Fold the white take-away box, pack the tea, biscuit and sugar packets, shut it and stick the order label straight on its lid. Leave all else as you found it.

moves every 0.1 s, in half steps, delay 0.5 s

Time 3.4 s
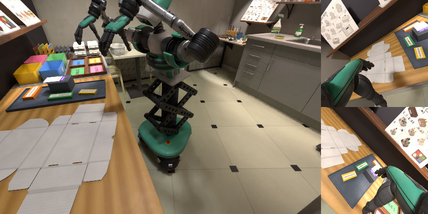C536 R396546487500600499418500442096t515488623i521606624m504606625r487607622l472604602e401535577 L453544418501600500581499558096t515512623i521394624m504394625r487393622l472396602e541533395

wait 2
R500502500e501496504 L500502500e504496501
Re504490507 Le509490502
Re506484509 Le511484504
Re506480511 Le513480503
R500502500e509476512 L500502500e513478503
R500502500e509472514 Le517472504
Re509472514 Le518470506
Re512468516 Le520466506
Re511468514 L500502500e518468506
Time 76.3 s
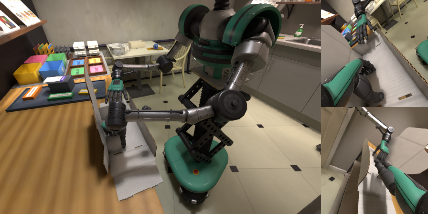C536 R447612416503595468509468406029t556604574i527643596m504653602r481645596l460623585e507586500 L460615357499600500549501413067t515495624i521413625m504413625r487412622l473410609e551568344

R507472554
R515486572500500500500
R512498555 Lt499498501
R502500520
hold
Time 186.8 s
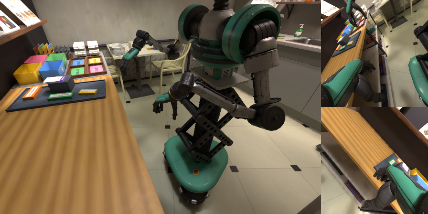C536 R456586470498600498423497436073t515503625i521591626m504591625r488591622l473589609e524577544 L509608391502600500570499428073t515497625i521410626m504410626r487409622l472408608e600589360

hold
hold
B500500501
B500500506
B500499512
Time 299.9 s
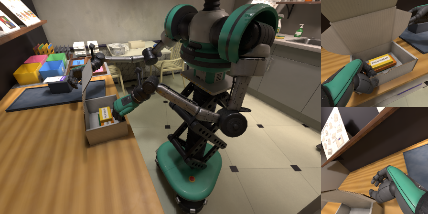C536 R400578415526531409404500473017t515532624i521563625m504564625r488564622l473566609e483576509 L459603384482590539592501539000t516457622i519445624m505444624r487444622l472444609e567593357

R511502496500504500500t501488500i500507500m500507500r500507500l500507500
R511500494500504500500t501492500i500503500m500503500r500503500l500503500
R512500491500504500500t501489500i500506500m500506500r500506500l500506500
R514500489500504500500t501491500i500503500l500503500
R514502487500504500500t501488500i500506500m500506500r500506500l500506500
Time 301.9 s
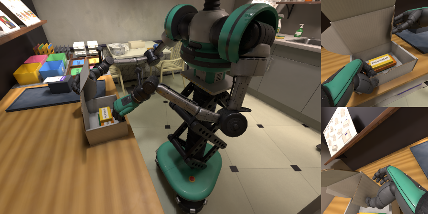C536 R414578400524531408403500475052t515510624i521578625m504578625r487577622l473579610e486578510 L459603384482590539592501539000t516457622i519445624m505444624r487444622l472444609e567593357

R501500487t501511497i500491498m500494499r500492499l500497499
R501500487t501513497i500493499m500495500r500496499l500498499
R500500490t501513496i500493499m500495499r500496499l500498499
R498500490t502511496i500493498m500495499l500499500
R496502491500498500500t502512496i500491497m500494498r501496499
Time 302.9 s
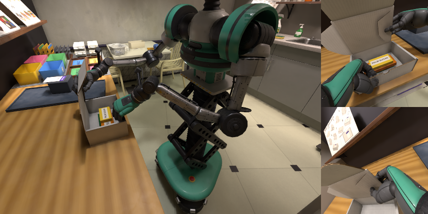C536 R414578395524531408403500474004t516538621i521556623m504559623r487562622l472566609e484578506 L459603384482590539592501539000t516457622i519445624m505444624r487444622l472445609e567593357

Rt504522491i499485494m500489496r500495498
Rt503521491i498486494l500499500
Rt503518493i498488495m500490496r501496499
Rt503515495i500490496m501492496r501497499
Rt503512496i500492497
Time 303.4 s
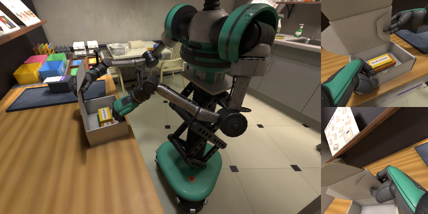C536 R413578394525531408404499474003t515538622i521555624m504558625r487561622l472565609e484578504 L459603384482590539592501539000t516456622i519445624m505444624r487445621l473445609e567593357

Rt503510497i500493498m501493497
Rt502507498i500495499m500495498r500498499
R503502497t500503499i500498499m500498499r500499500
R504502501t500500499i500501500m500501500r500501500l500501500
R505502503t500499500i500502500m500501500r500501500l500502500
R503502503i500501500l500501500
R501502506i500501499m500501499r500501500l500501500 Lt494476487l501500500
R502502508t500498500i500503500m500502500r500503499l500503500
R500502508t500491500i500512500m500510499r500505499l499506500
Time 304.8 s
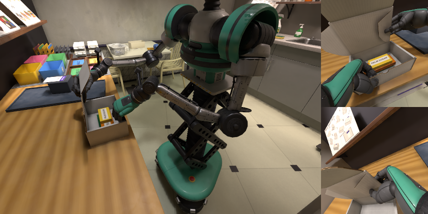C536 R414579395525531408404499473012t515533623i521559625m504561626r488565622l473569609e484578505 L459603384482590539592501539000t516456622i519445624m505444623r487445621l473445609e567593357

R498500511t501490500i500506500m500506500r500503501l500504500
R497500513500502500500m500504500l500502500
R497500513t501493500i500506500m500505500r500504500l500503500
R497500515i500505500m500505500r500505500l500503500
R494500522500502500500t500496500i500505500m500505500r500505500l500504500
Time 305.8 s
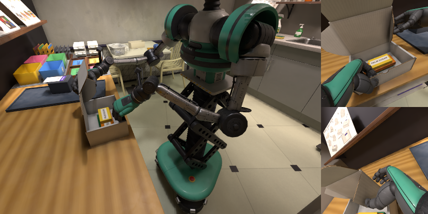C536 R413578401523531408403499475059t516506624i521580625m504580625r487580622l472582609e486578510 L459603384482590539592501539000t516456622i519445624m505444623r487445621l473445609e567593357

R544514546520476508500t500504500i500498500m500498500
R573520517534462513500t500509500i500496500m500497500r500496500l500496500
R591524497542458516500t500501500i500499500r500498500l500498500
R595524484546462517500t500505500i500496500r500497500l500497500
R592520462549478518500t501512498i500492499m500496499
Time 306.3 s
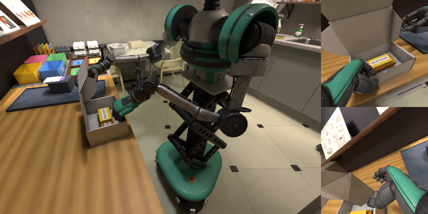C536 R411579416519533408402499479057t515510624i521582625m504582625r487584622l472586609e490575518 L459603384482590539592501539000t516456622i519445624m505444623r487445621l473445609e567593357

R585516439550496522500t500499500i500499500m499500500r500497500l500497500
R581512421548510525500t500503500i500498500m500497500
R572510415546516525500t499497501r500497500l500498500
R550514436533516520500t500501500i500499500m501500500r500497500l500497500
R529524463519510512500t500508499i500495500m500498500r500495500l500495500
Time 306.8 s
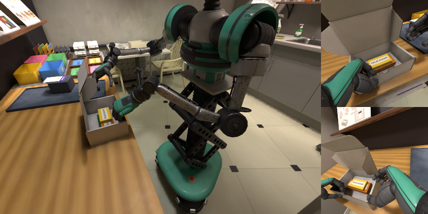C536 R432586419537564433413500451044t515518624i521576625m504579625r487579622l473580609e490566528 L459603384482590539592501539000t516456622i519445624m505444623r487445621l473445609e567593357

R513538485t500502500i500497500m500495500
R503542495502500502500t500503500i500495500m500495500r500494500l500495500
R500544500m500495500l500496500
R500542500t500503500i500496500m500496500r500495500l500495500
R500528500t500503500i500497500m500495500
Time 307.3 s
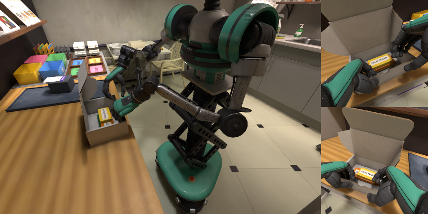C536 R450591402518590459408500460038t515521624i521573625m504576625r487574622l473576609e482572514 L459603384482590539592501539000t516456622i519445624m505444623r487445621l473445609e567593357

Rt500501500i500499500m500498500
Rt500508498i500495499m500498499l500499500
Rt500501500i500499500m500498500
Rt500504500i500498500m500499500 Lt495477487r500501500l500501500
Rt501510497i500495498m500497499r500497500l500497500
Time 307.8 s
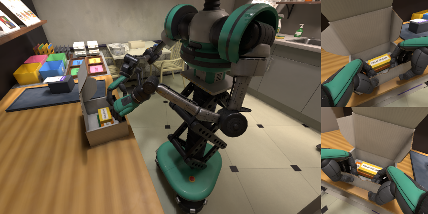C536 R451602401516591461408500461026t515526624i521566625m504568625r488567622l473569609e485575511 L459603384482590539592501539000t516456622i519445624m505444623r487445621l473445609e567593357

Rt500501500i500499500m500497500
Rt500504499i500497500m500498500r500495500l500496500 Lr500502499l504502499
Rt501511496i500493498m500497499r500496500l500496500
Rt502521492i499488496m500495498r500496499l500496500
Rt501514495i499491497m500496499r500495498 Ll500499500
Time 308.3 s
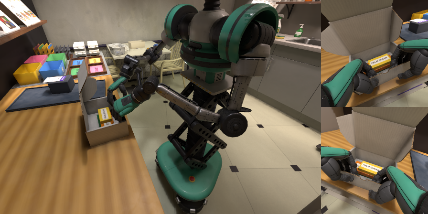C536 R451602401516591461408500461018t515531624i521563625m504565625r488566622l473567609e485576512 L459603384482590539592501539000t516456622i519445624m505444623r487445622l472445609e567593357

Rt501510496i500489496m500496499l500498500
R500500500t502515493i500486495m500495498r501495498l500498499 Lt495476488l498499500
Rt502517491i500486494m500495498l500498499
Rt503519490i499485494m500495498
Rt503521488i499483493m500492497
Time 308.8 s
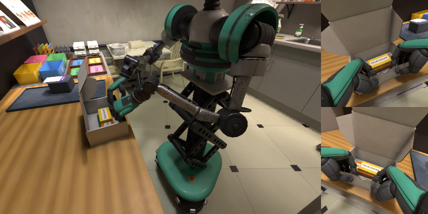C536 R450602401516591461408500461000t516545619i520559624m504560624r487561622l473561609e485576512 L459603384482590539592501539000t516457621i519445624m505445623r487445621l475446608e567593357

hold
Rt503522489i498482493
Rt503522488
Rt503523488i497482492m501492497l500499500
R500510500
R500516500
R500518502
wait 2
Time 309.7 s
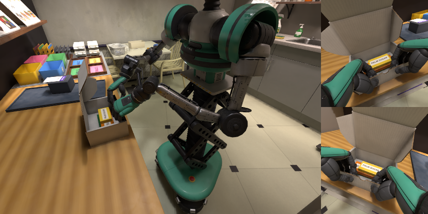C536 R450602401516591461408499460000t516546620i521557625m504559624r488560621l473560609e485576512 L459603384482590539592501539000t516457622i519445624m505445623r487445621l473445608e567593357

Rt504524487i502481492m500491497r500497499 L498510500499498496500t497488495i500511496m500503499r500501500
L496506499499494496500t500499500i500501500m500501500r500500501
L494502499502494498500t500501500i500499500m500499500r500499500l500499500
L494494499502494498500t500499500r500500499
L494472499t500499499i500499500r500499499l500499500
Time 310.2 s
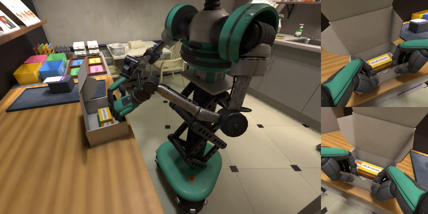C536 R450602401515590460408498460000t516546620i518557624m505558624r488559621l472560609e485576512 L459603384482590539592501539000t516456622i519445624m505444623r487445621l473445609e567593357

L495448497t500498499
L499442488502502502500t500505499i500494500m500494500r500492500l500493500
L503448475509504504500i500496500m500496500r500494500
L506466450518506506500t499511501i501491500m500490501r500490500l499489501
Ri503480491r500498500l499499500 L507482429522510508500t499507502i501495501m500495502r500496500l499494501
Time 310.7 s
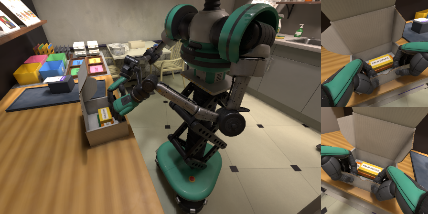C536 R450602401515590460408498460000t516546620i517557624m504558624r488559621l472560609e485576512 L458602384482591538590500543002t516460623i519444625m505443624r487444621l473444609e566593359

L511492416526512509500t500511502i501491501m500490501r501492500l500491500
L512492414529512510500t500505501i501496500m499496500r501497500l500496500
L511492416529512512500t500509500i501493500m499492500r500493500l500492500
L507492419527510513500t500508500i500493500m500494500r500494500l500493500
L501492428525506511500
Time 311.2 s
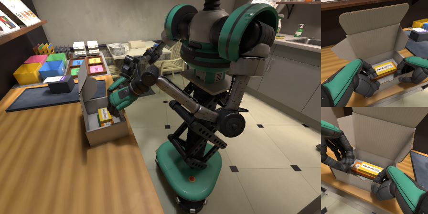C536 R450602401515590460408498460000t516546620i517557624m504558624r488559621l472560609e485576512 L459590377480586546591499540017t515468623i520436625m505436624r487435621l473434609e563592356

L493492440522502508500t500501500i500499500m500500501r500499500l500499500
L485494450518500506500t500499500m500501500l500501500
L481496457516498507500t500496500i500503500m500502500r500502500l500502500
L478496464513494505500t500497500i500501500r500503500l500503500
L477494468511492504500t501490498i500505499m500503499r500505500l500505500
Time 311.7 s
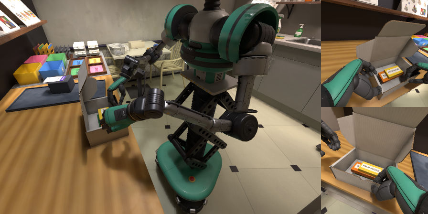C536 R450602401515590460408498460000t516546620i517557624m504558624r487559622l472560609e485576512 L461587356478570568595500530040t515480624i521426625m504425625r487426621l473423609e570590348

Ri503479491m500491496r500497499l499498500 L473494471511492504500t500497500i500504500m500505500
L473494471511492504500t500496500i500503500m500501500r500504500l500504500
L473494471511492506500t501487497i500508499m500504499r500503500l500503500
Rt503525486i501481491r500498500l499498500 L473494471509492506500t500499500i500503500m500503500r500504500l500504500
L471494471511492504500t499500501i500503500m500504500r500504500l500504500
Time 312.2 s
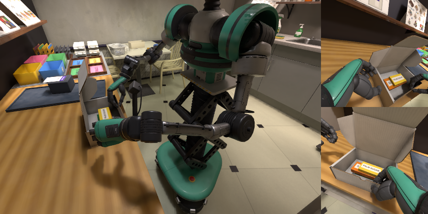C536 R450602401515590460408498460000t516546620i517557624m504558624r487559622l472560609e485576512 L457585344473558577595501532036t515478624i521427625m504426625r487427621l472425609e566588346

L473496471511492504500t499503502i500502501m500503501r500504500l500505500
Ri497484493r500497499l497498500 L473496471511492504500i500503500m500504500r500504500l500505500
L473494471511492504500t500497500i500504500m500504500r500504500l500505500
L473492471511492506500t500496500i500505500m500505500r500504500l500504500
Ri499482492l498497499 L473494471509492506500m500504500r500504500l500505500
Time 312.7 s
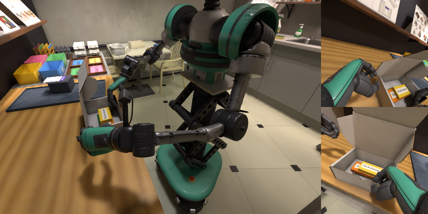C536 R450602401515591461408498460000t516546620i522557625m504558624r487559622l473559609e485576512 L450583337466548580592502538020t516468623i521435625m504432625r487434621l472432609e560586346

L471496471509492504500t500497500i500505500m500504500r500504500
L466494475509492504500t500496500i500505500m500505500r500505500l500505500
Ri501480491 L451496482509494502500i500505500r500505500l500506500
L437498493506494501500t500496500i500505500m500505500r500505500
L440500525502496502500t500496500i500505500m500505500r500504500
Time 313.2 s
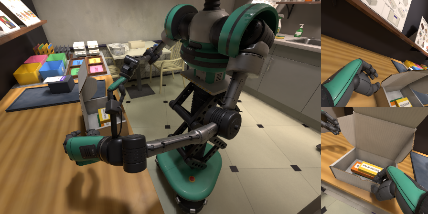C536 R450602401515591461409498460000t516546620i520557625m504558624r487559622l472559610e485576512 L443581329459538583590501545013t515467624i521440625m504438625r487440621l472439609e553584345

Ri503478490 L456500554t499500500i500497500m500499500r500496500l500495500e489504515
L483500553e513516512
Rt503525486i501480491 L505500532500496500500t500502500m500497500r500496500
Ri498484493l496498500 L518502517500496500500t500504500i500495500m500496500r500496500l501495500
Ri495487494 L524502509500496500500t500503500i500497500m500498500l501497500
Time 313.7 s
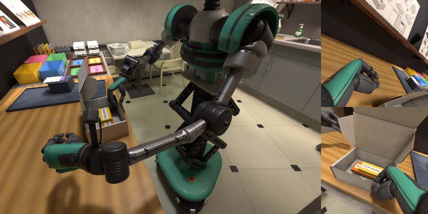C536 R450602401515591460409498460000t515545620i516557624m504558624r486559622l471559609e485576512 L431579325453531583587500549001t515462624i521447626m504445625r487447622l472447609e544578344

Ri493488495r501498500 L526500509500496500500t500505500i500495500m500495500r500495500l500494500
Ri496484493l497497500 L526500509500496500500t500502500i500498500m500498500r500498500l500498500
L524500509500496500500t500506500i500494500m500494500r500494500l500494500
Ri497482492r500496499l499497499 L522502508500496500500t500503500i500498500m500498500r500498500l500498500
L516502509500496500500t500508500i500494500m500494500r500494500l500494500
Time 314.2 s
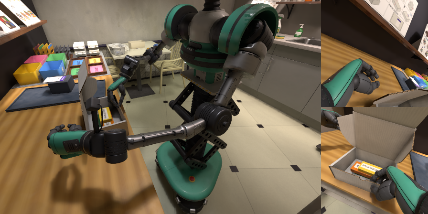C536 R450602401515591461408498460000t516545620i526556625m504558624r487559622l473559610e485576512 L429579335451531582586500551007t515464624i521442625m504442625r487442621l472440609e546582348

L512500510500496500500t501505500i500498500m500498500r500498500l500498500
L508500510500496500500t501510500i500494500m500494500r500494500l500494500
L504502511500496500500t501507500i500498500m500498500r500498500l500498500
L502500512500496500500t501512500i500493500m500493500r500493500l500494500
L504500511502496500500t501508501i500497500m500497500r500497500l500498500
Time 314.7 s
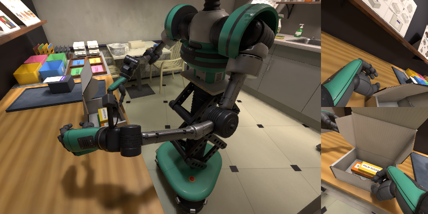C536 R450602401515591461409498460000t516546620i524557625m504558624r487559623l472558610e485576512 L436580337448531579584501555017t515469624i521437625m504437625r487436621l472434610e553587350

Rt504525486r501496499l500496499 L504500511500496500500t501512500i500493500m500493500r500493500l500493500
L502500512500496500500t501508500i500497500m500497500r500497500l500497500
L501502514500496498500t501511500i500494500m500494500r500494500l500493500
L499502516500494500500t501507500i500497500m500497500r500497500l500497500
L500500518t501511500i500494500m500494500r500494500l500494499
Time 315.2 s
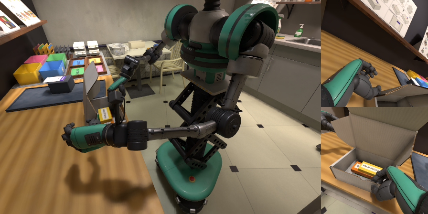C536 R450602401515591461408498460000t516546620i524557625m504558624r487559623l472559610e485576512 L438579339445531577581501558035t515479624i521429626m504429625r487428621l472427610e557589352

L498500521500496500500t501508500i500497500m500497500r500497500l500497499
L494500528t501510500i500495500m500495500r500495500l500495500
L489502535500502500500t501508500i500498500m500498500r500498500l500498500e504500501
L484502540500506500500e499498496
Ri496481491r501495499l501497499 L481500543502508498500t501500500i500503500m500503500r500503500l500503500
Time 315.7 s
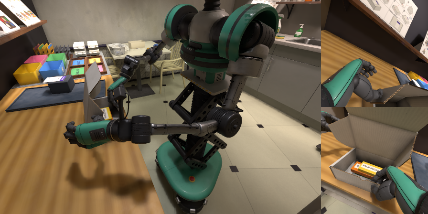C536 R450602401515591461408498460000t516546620i524557625m504558624r487559623l472558610e485576512 L439580342441531575579501562050t515487624i521422626m504422625r487422622l472420610e560591355

L476500542502508500500t501495500i500502500m500501500
L475500534500506500500t501484499i500506499m500503499r500505500l500505500e485494495
L481502525500504500500t502472497i500512499m500506499e490494490
L485502515500502500500t502471495i500515498m500509499r500505500l500505500e491496496
L488502511500502500500t502470491i499517496m500512498e491498504
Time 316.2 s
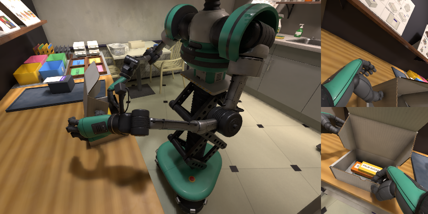C536 R450602401515591461408498460000t516546620i524557625m504558624r487559623l472558610e485576512 L437580350443531576580501560060t514493624i521418626m504418625r487417622l472415609e561591356

L490500510t501484495i499512498m500509499r500508500l500508500e493498504
L490500510t501495499i500509499m500507500r500510500l500510500e495498497
Rt505525486i498480491r500494498l501498500 L490500510t500502502i500507499m500505500r500510500l500510500e498496492
L491500508t501502502i500505499r500503499l500507500
L492500510t501500501m500503500r500502499l500505500
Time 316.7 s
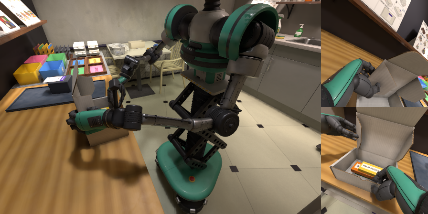C536 R450602401515590460408498460000t516546620i522557625m504558624r487558623l472559610e485576512 L433580357446531579583500556022t516466621i521431624m504426624r487424622l472422609e557590355

L490500512i500502500m500501500
L490500510500502500500t502495499i500504500m500502500r501500500
Rl500497499 L491500508t503486495i500509498m500505499r501502500
L491500506t503483492i500511496m500506498
L491502506t503481490i500512495m500507497r500504499
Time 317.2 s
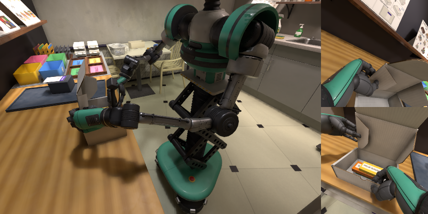C536 R450602401515590460408498460000t516546620i522557625m504558624r487558623l473558610e485576512 L431580358447531579583500556009t515461621i520439623m504436624r487433621l472435609e556589355

L491500506t503483491m500507497r500505499
L489500506t503481491i499514495m501509497l501502500
L489500506i499515495m501510497e496496491
Ri498479490 Lr500504499l501502500e499496488
Lt504480490i499516494m500511496l500502499
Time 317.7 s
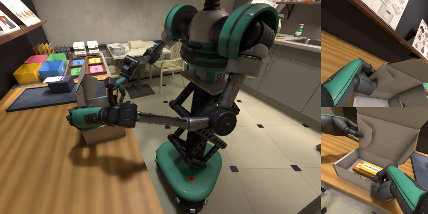C536 R450602401515590460408498460000t516546620i522558625m504557624r487557623l472556609e485576512 L429580360447531579583501555002t516456620i521442623m504438624r488433621l472437609e554589355

Lt504479490r500504499
hold
hold
L501502504t503486494i500512496m501509497
L503502503t502491497i500508498m501506498r500503499
